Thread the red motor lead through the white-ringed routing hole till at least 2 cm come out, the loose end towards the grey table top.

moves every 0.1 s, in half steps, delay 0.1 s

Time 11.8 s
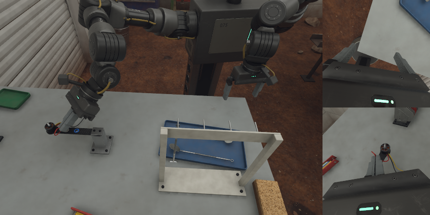C547 R428620342438561451439501579001e445565429 L580626388500600500401500485110e630532427

hold
R500500500500500500525
hold
hold
hold
R500500502502500500500
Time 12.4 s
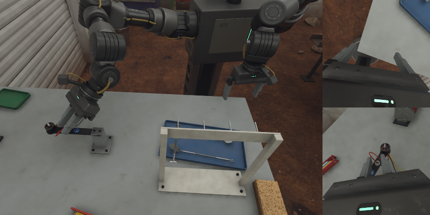C547 R428620342438562451439501579026e445565429 L580626388500600500401500485110e630532427

R504500504506500494500e506486500
R506500506511500487500e512474499
R511500509517500481500e518466497
R513500511521500477500e518468497
R515500511521500475500e520466495
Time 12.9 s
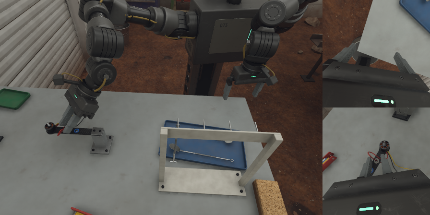C547 R430620344446573459439500579026e448559429 L580626388500600500401500485110e630533427

R513502511520500473500e522468493
R513502513520500473500e521476489
R515502513522500473500e525478484
R515502513523500475500e529478478
R515502511521500475500e533476474
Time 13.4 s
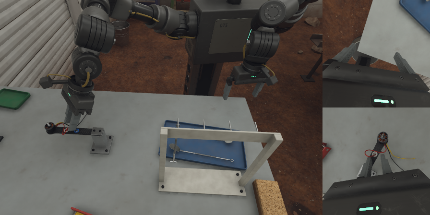C547 R433621347463589472439500579026e453554426 L580626388500600500401500485110e630533427

R513502511520500473500e534482472
R513500511521500475500e534490468
R515496513513500483500e523492477
R517488513506500492500e512486495
R517472515500500500500e507474516
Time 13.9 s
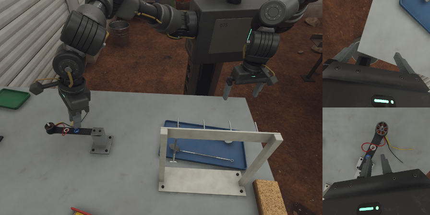C547 R436621349481597486439500579026e460550420 L580626387500600500401500485110e630532427

R515454513496500504500e507466524
R515440511493500510500
R515434509489500513500
R513436509489500515500
R511446509491500513500e510466529
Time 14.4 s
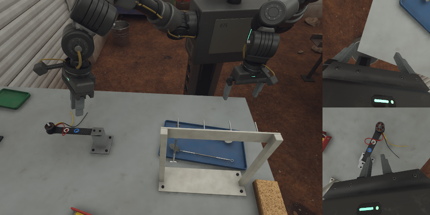C547 R440606353474594479438500579026e462541428 L580626387500600500401500485110e630533427

R508462508494500508500e513470521
R506476504496502506500e513476515
hold
R500496500
hold
